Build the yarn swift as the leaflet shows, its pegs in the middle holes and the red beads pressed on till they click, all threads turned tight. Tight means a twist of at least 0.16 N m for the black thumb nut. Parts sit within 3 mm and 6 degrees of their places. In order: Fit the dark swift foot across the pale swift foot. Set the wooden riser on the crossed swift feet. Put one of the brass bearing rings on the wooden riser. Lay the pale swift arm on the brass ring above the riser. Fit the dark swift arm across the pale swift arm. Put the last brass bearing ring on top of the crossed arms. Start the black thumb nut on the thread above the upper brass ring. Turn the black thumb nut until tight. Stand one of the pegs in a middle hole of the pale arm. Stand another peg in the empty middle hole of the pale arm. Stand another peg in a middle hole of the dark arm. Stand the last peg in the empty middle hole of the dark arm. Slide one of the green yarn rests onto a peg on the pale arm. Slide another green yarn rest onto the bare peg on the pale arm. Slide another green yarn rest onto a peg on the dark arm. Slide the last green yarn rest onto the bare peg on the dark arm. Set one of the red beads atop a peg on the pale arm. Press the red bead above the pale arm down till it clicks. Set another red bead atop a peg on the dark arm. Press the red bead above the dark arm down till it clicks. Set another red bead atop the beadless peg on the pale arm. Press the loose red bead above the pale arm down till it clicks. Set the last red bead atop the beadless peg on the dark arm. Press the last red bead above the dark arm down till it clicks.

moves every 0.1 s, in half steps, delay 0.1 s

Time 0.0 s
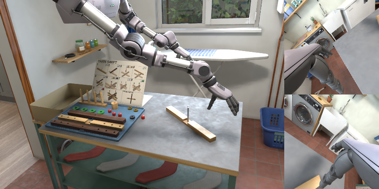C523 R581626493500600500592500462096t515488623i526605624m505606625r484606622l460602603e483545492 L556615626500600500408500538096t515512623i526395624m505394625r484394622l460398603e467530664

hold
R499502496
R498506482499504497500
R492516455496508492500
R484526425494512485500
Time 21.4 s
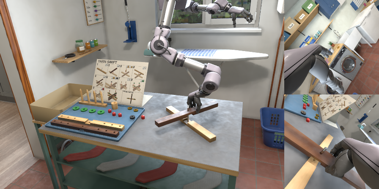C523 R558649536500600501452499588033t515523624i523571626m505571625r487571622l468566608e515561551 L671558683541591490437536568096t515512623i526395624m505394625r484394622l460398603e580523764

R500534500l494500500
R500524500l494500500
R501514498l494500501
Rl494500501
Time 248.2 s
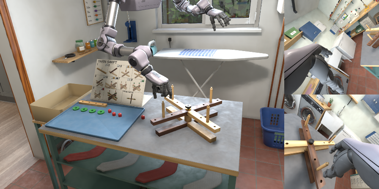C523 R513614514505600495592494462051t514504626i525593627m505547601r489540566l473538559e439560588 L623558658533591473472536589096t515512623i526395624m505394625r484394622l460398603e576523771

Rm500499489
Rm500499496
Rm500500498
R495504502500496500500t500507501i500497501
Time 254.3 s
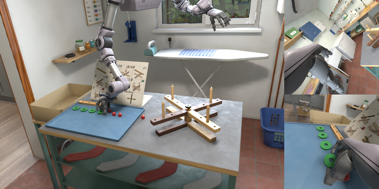C523 R418665575473594479450505586032t515514611i524579611m505543574r489540566l473537559e429564617 L623558658533591473472536589096t515512623i526395624m505394625r484394622l460398603e576523771

Rt500504498
Rt500504499i500496500
Rt500505500i500495500
Rt500505500i500495500
Rt500501499i500499499
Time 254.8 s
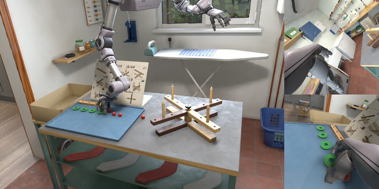C523 R418665575473594479450505586024t515519609i523572610m505543574r489540566l473537559e429564617 L623558658533591473472536589096t515512623i526395624m505394625r484394622l460398603e576523771

Rt501503499i500497498m500500497r500500497l500500498
R498498499
R498478499m500500497r500500497l500500497
R502456501t500504500i500497500m500500497r500500497
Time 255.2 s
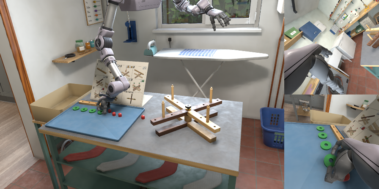C523 R418665575473594479450505586023t516520608i523572609m505544572r489540563l473537558e429563617 L623558658533591473472536589096t515512623i526395624m505394625r484394622l460398603e576523771

R511438499500508500500m500500497r500500497l500500498
R524428498500516500500m500500497l500501498
R541426493500526500500i500496499m500500497r500501498
R553428493500536500500
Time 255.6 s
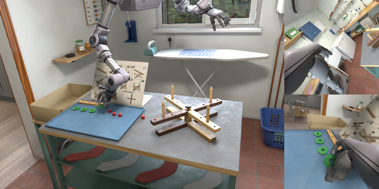C523 R421651575472594481456505590022t516521609i523572610m505544568r489540560l473538555e420560619 L623558658533591473472536589096t515512623i526395624m505394625r484394622l460398603e576523771

R560430491502540501500
R558430490502540501500
R560428491502540501500
R560430491500542500500
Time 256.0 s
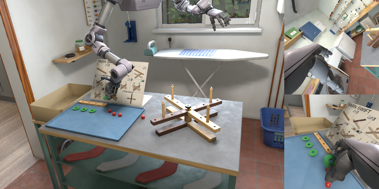C523 R433637573467594489482505598022t515520609i523571610m505544566r488541559l473538554e416556613 L623558659533591473473536589096t515512623i526395624m505394625r484394622l460398603e576523771

R560434491501540498500
R562434492503542499500
R564442492503540499500
R568450492502540501500
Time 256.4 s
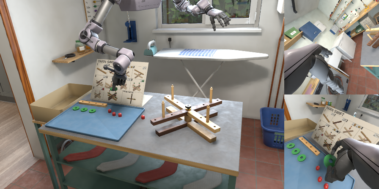C523 R446623572466594499510505599022t515520609i523571610m505544566r488541559l473538554e411550602 L623558658533591473472536589096t515512623i526395624m505394625r484394622l460398603e576523771

R573460491500540500500
R578470489501542498500
R582482490501540498500
R586490490501540498500
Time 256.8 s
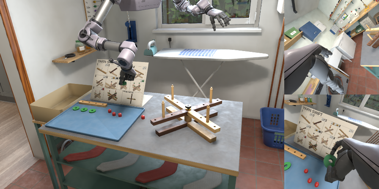C523 R461615571467594509538505592022t515520609i523571610m505544566r488541559l473538554e412549594 L623558659533591473472536589096t515512623i526395624m505394625r484394622l460398603e576523771

R590498491500540500500i500498500l500501499
R591500489500540500500m500500501r500500501
R590500491501538498500l500500501
R590500491501538498500i500497499
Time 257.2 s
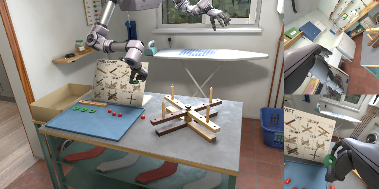C523 R477614569470594517559505580022t516521609i523572610m505544567r488541559l473539554e422555593 L623558659533591473472536589096t515512623i526395624m505394625r484394622l460398603e576523771

R590500491500540500500
R591500489500540500500
R588500490498540499500
R590500491498540499500
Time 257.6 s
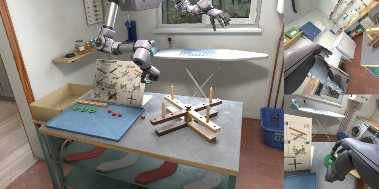C523 R498614567476594526581504558022t516521609i523572610m505544567r488541560l473539555e434561595 L623558659533591473472536589096t515512623i526395624m505394625r484394622l460398603e576523771

R589500493498538499500
R587500492500538500500
R587500492500538500500
R582500490499536497500
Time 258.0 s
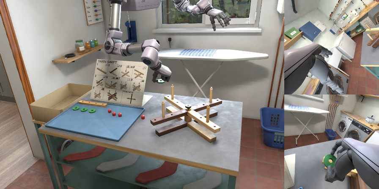C523 R515614566483594531593505536022t516521609i523572610m505544567r488541560l473539555e447565599 L623558659533591473472536589096t515512623i526395624m505394625r484394622l460398603e576523771

R566500493499530497500
R548500495498522499500t500503499
R526500498498512499500l500500499
R511500499t500502499
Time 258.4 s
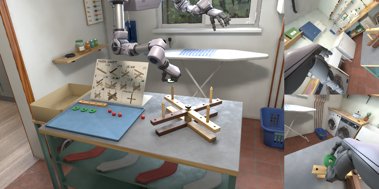C523 R530614565491594533599505514022t515521609i523572610m505544567r488541560l473539555e457568602 L623558659533591473472536589096t515512623i526395624m505394625r484394622l460398603e576523771

Rm500500501
hold
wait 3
R503510499499500496500
R505520498498502493500
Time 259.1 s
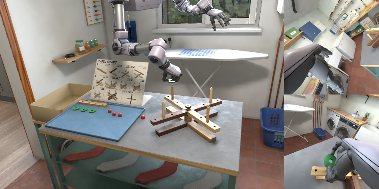C523 R530614564491594533599504514022t515521608i523572610m505544568r488541560l473539554e458568603 L623558658533591473472536589096t515512623i526395624m505394625r484394622l460398603e576523771

R503526497498502493500
R503524499
R500522500
R502520501
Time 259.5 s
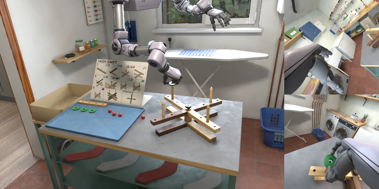C523 R531619564496595532599500513022t515521608i523572610m505544568r488541560l473539554e457568603 L623558658533591473472536589096t515512623i526395624m505394625r484394622l460398603e576523771

R500512500
hold
R500500500
hold
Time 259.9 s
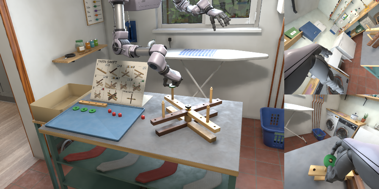C523 R531622564496595532599500513022t515521608i523572610m505544568r488541560l473539554e458568604 L623558658533591473472536589096t515512623i526395624m505394625r484394622l460398603e576523771

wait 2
R502502501
R502510501
R500516500
R500512500
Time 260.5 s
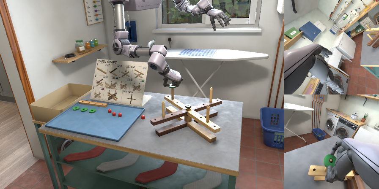C523 R532623564496595532599500513022t515521608i523572610m505544568r488541560l473539554e459568604 L623558658533591473472536589096t515512623i526395624m505394625r484394622l460398603e576523771

hold
hold
hold
R498516499
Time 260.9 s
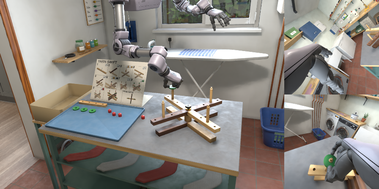C523 R532624564496595532599500513022t515521608i523572610m505544568r488541560l473539554e459568604 L623558658533591473472536589096t515512623i526395624m505394625r484394622l460398603e576523771

R500530500
R499538502
R500538500
R500540500
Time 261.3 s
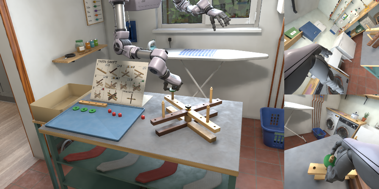C523 R532628564496595532599500513022t515521608i523572610m505544568r488541560l473539554e460568604 L623558659533591473472536589096t515512623i526395624m505394625r484394622l460398603e576523771

R500538500
R500538500
R500538500
R500534500
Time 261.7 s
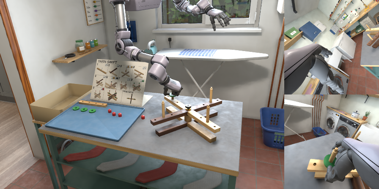C523 R532636564496595532599500513022t515521608i523572610m505544568r488541560l473539554e463568603 L623558659533591473472536589096t515512623i526395624m505394625r484394622l460398603e576523771

R500526500
R500516500
hold
hold
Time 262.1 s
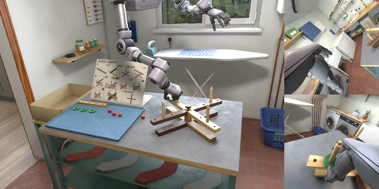C523 R532643564496595532599500513022t515521608i523571610m505544568r488541560l473539554e465568602 L623558659533591473472536589096t515512623i526395624m505394625r484394622l460398603e576523771

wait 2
Rt500501500i500499500
Rt501500500i500499500
Rt500499500i500501500
hold
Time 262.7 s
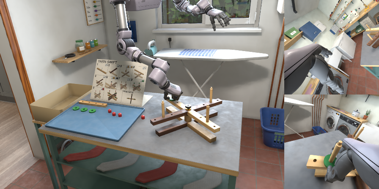C523 R532643564496595532599500513022t515521608i523572610m505544568r488541560l473539554e465568602 L623558658533591473472536589096t515512623i526395624m505394625r484394622l460398603e576523771

Rt499498500i500502500
Rt500498500i500502500
Rt500495501i500505500m500500502r500500502l500500501
Rt500495502i500506502m500500504r500499504l500499503
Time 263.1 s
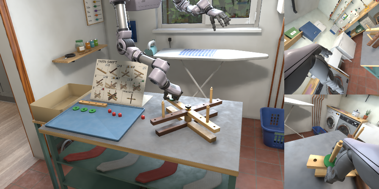C523 R532643564496595532599500513025t515518608i523574610m505544568r488541560l473539554e465568602 L623558658533591473472536589096t515512623i526395624m505394625r484394622l460398603e576523771

Rm500500504r500499504l500499504
Ri500502501m500500503r500499503
R500488500m500500502r500500502l500500502
R500466500
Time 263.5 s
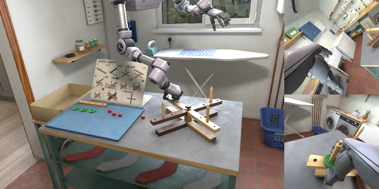C523 R532643564496595532599500513032t515514610i524579612m505543573r489540564l473538558e465568602 L623558658533591473472536589096t515512623i526395624m505394625r484394622l460398603e576523771

R500448500m500500501r500500501l500500501
R501436498
R500434500
R500430500
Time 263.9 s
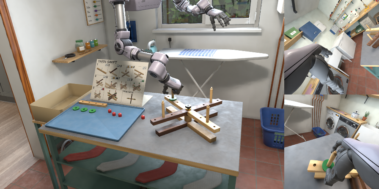C523 R532632564496595532599500513032t515514610i524579612m505543574r489540566l473538559e461568604 L623558658533591473472536589096t515512623i526395624m505394625r484394622l460398603e576523771

R493432502500498500500
R478438503500494500500
R449454506502486501500
R418478510501476503500
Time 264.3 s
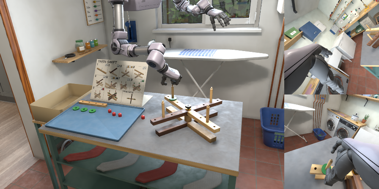C523 R529618565495595531599500516032t515514610i524579612m505543574r489540566l473538559e456568604 L623558659533591473473536589096t515512623i526395624m505394625r484394622l460398603e576523771

R396496513501470503500
R389502517502468501500
R391500515502470501500
R389500515502470501500
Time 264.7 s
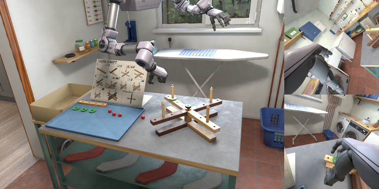C523 R507617567487595529593501536032t515514610i524579612m505543574r489540566l473538559e438564600 L623558658533591473473536589096t515512623i526395624m505394625r484394622l460398603e576523771

R391504515502470501500
R389508517499468502500
R389518515499468502500
R391528515501468503500
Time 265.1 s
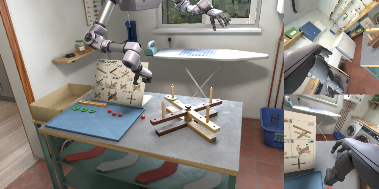C523 R484618571481595525583502556032t515514610i524579612m505543574r489540566l473538559e419554595 L623558658533591473473536589096t515512623i526395624m505394625r484394622l460398603e576523771

R398538513501470503500
R400544514499470502500
R402548515500468500500
R399550516499468502500
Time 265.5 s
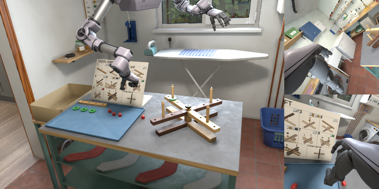C523 R462626573475595520569503572032t515514610i524579612m505543574r489540566l473538559e409547594 L623558658533591473472536589096t515512623i526395624m505394625r484394622l460398603e576523771

R402550515499470502500
R400550514499468502500
R400550514499468502500
R402550515499468502500
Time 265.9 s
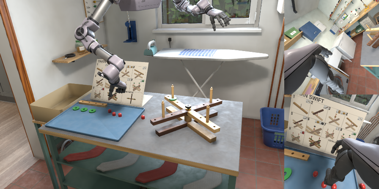C523 R444635576471594515553503584032t515514610i524579612m505543574r489540566l473538559e406546598 L623558658533591473472536589096t515512623i526395624m505394625r484394622l460398603e576523771

R399552516499468502500
R400550514497468501500
R402550515497470501500
R404548515497470501500
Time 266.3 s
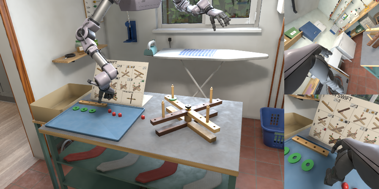C523 R423646578468594508533503594032t515514610i524579612m505543574r489540566l473538559e406547603 L623558658533591473472536589096t515512623i526395624m505394625r484394622l460398603e576523771

R417542514499474502500
R433534509499478502500
R460522505497486501500
R483510500
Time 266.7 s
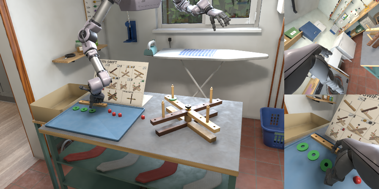C523 R404655581466594501514504599032t515514610i524579612m505543574r489540566l473538559e408550607 L623558659533591473472536589096t515512623i526395624m505394625r484394622l460398603e576523771

hold
hold
R503498499500500500500
hold
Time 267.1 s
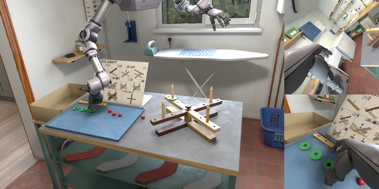C523 R403656581466594500513505599032t515514610i524579612m505543574r489540566l473538559e409550607 L623558658533591473472536589096t515512623i526395624m505394625r484394622l460398603e576523771

R500500500
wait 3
R501514498
R499528497
R501538498
